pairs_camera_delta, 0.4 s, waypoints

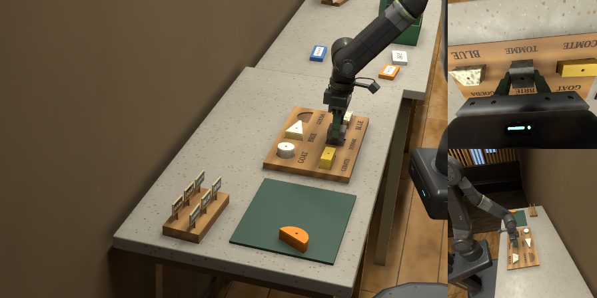R 315 -55 2078, -3 88 48, -30 45 -84, 46. Base. Camera 991, 3 -88 -48

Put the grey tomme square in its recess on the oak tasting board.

position x=-1 y=+1 z=-1 grip=-2
